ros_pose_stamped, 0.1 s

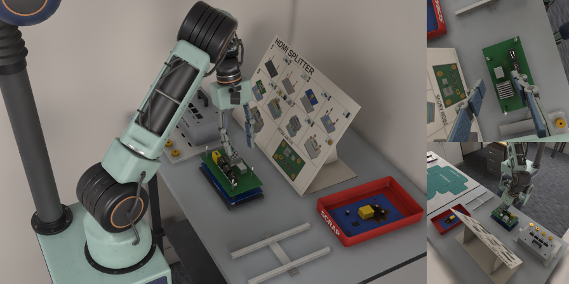R 446 240 990, 3 -27 -96, -100 5 -5, 54. Base. Camera -137 -770 1970, 34 69 -64, 89 -45 0
pose: {position: {x: 0.4455, y: 0.2400, z: 0.9897}, orientation: {x: 0.680, y: -0.720, z: 0.112, w: 0.082}}
gripper: {position: 0.0545}
base: {forward: 0.0000, left: 0.0000, turn_left: 0.000}

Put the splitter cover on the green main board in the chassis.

pose: {position: {x: 0.4492, y: 0.2830, z: 1.0007}, orientation: {x: 0.596, y: -0.794, z: 0.104, w: 0.061}}
gripper: {position: 0.0720}
base: {forward: -0.0001, left: -0.0001, turn_left: 0.000}
